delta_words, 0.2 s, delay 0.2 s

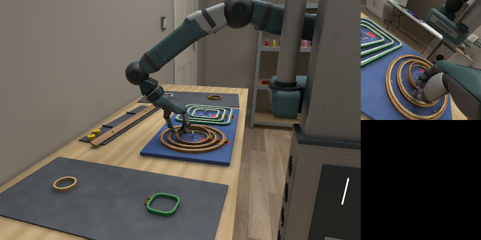R -13 354 886, 6 99 15, 96 -2 -27, 15, tips 15 32 124, 21 61 125, 4 65 126. Base. Camera 400, 0 34 94, 100 0 0

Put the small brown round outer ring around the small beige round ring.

R right 33 up 11 near 9 tipnear 2 ccw 3 close 3t500501500i500500500m500496499 B500500500
